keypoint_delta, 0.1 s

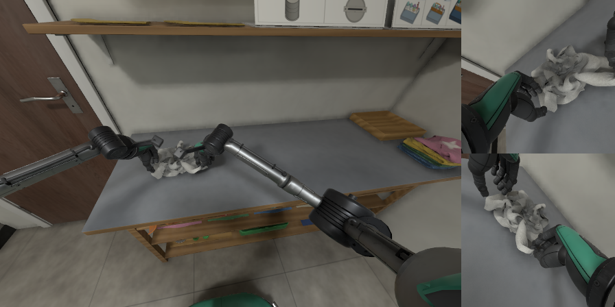R -95 438 404, -3 100 0, -49 -1 87, 0, tips 17 49 120, 28 54 125, 4 53 124, -13 49 121, -27 51 109. L -279 428 394, 4 100 2, 16 1 -99, 32, tips 15 -23 125, 21 -70 125, 4 -70 125, -13 -70 121, -28 -73 109. Base. Head -9 34. Camera 1281, 1 68 73, 100 -2 0

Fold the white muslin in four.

R505499498500501500500501500t502522487i491484492m500492497r500500500l500500500 L502500501499501494496501503t500500500i500500500m500500500r500500500l500500500 E499500
